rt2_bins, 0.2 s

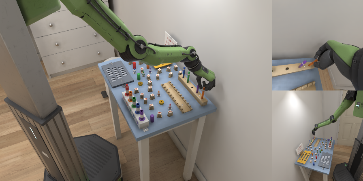R 454 -568 109, 0 0 -100, 38 -93 0, 10, tips 15 35 124, 23 61 125, 6 59 125, -10 40 66. Base. Camera -436 -815 927, 58 44 -69, 57 -82 -4

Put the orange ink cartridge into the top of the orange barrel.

0 128 128 124 128 128 132 248 128 129 128 128 126 128 128 125 128 128 128 128 128 128 128
